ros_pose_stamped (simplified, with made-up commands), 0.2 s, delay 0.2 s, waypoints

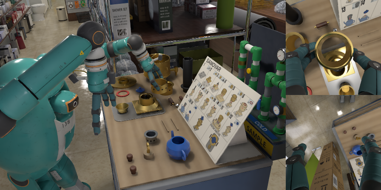R 410 -298 314, 0 0 -100, 0 100 0, 126, tips 0 -75 146, 12 74 147, -12 74 147. L 514 269 147, 43 4 -90, -2 -100 -5, 76, tips 0 49 146, 12 -44 146, -12 -44 147. Base. Camera 644 -956 727, -15 87 -46, 99 14 -7
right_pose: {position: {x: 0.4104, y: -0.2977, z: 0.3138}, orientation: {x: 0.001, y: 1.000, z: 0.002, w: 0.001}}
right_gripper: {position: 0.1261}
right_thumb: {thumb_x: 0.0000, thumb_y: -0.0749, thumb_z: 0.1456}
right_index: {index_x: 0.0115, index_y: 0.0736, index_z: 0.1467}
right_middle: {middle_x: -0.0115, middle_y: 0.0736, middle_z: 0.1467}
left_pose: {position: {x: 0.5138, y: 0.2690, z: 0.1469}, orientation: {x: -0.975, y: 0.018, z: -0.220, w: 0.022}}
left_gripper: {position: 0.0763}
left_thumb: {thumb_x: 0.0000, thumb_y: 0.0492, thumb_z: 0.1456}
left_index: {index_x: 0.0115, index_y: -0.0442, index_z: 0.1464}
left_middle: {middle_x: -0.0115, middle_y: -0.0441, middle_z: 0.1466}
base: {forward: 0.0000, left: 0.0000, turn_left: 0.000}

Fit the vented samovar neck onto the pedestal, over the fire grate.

right_pose: {position: {x: 0.4100, y: -0.2972, z: 0.3150}, orientation: {x: 0.001, y: 1.000, z: 0.000, w: 0.000}}
left_pose: {position: {x: 0.4802, y: 0.2593, z: 0.1390}, orientation: {x: -0.974, y: 0.018, z: -0.222, w: 0.033}}
left_gripper: {position: 0.0615}
left_thumb: {thumb_x: 0.0000, thumb_y: 0.0305, thumb_z: 0.1446}
left_index: {index_x: 0.0115, index_y: -0.0299, index_z: 0.1454}
left_middle: {middle_x: -0.0115, middle_y: -0.0300, middle_z: 0.1456}
base: {forward: -0.0001, left: 0.0001, turn_left: 0.000}
